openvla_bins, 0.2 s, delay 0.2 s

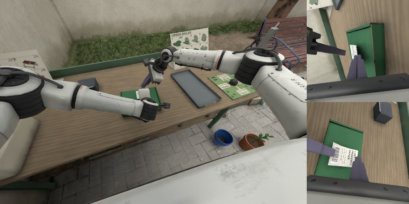R -64 -104 651, -52 41 75, -20 -91 36, 0. L -59 -22 601, -16 -20 97, 13 97 22, 0. Base. Camera 562, 0 -64 -77

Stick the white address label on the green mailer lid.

125 137 135 128 128 128 0 128 130 129 128 128 128 2 128 128 128
